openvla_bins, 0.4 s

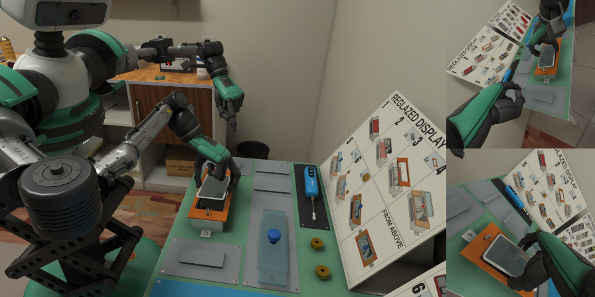R -20 90 742, -3 95 30, 99 7 -12, 65, tips 15 6 125, 24 86 126, 6 86 125, -10 41 61, -22 40 55. L 8 -91 931, -1 86 51, -58 -42 70, 0, tips 33 -78 95, 29 -110 121, 5 -40 64, -10 -38 59, -22 -38 54. Base. Camera 513, 1 -86 -51

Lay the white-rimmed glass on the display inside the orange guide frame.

128 131 130 128 128 128 134 128 128 128 128 128 128 128 128 128 128 128 128 128 128 128 128 128 128 128 128 128 0 128 128 128 128 128 128 128 128 128 128 128 128 128 128 128 128 128 128
